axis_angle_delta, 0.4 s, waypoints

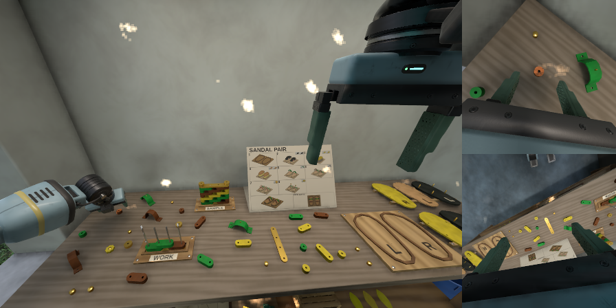R 412 -129 451, 0 0 -100, 0 100 0, 110. L 603 586 61, 42 34 -84, 62 -78 -1, 66. Base. Camera 194 15 548, 89 15 -43, 16 -99 0

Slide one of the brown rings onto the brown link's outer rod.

right position: 0.0 0.0 0.0
left position: 0.4 0.4 -0.9; rotation: 0.71 -0.65 -0.27 0.1; gripper: 4.0
base: 0.0 0.0 0.0
